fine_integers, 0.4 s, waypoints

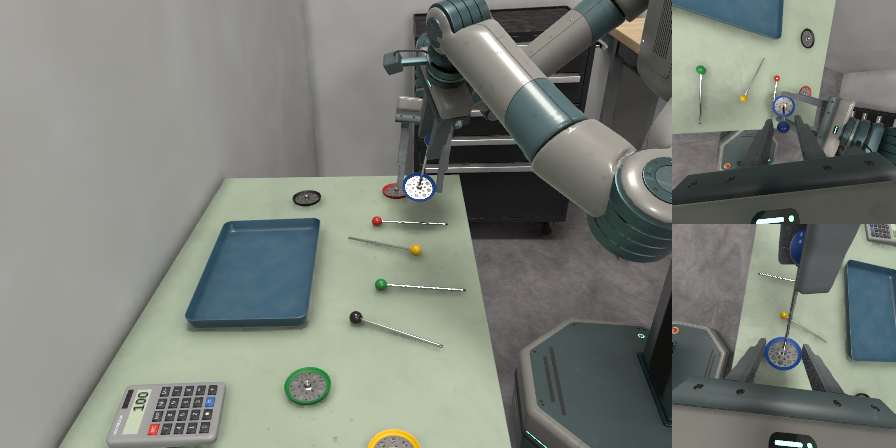R 562 177 105, 10 44 -90, 99 5 13, 66. L 541 242 224, 15 -48 -87, 34 -80 50, 40. Camera 508 1147 609, 20 -83 -52, -98 -19 -7
56172,17699,10475,-19316,-20982,-5798,6599,54094,24242,22439,25706,5046,814,3968

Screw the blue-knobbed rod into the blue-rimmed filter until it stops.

56161,17710,10496,-19307,-20982,-5799,5610,54182,24194,22507,20042,17340,-2721,3967
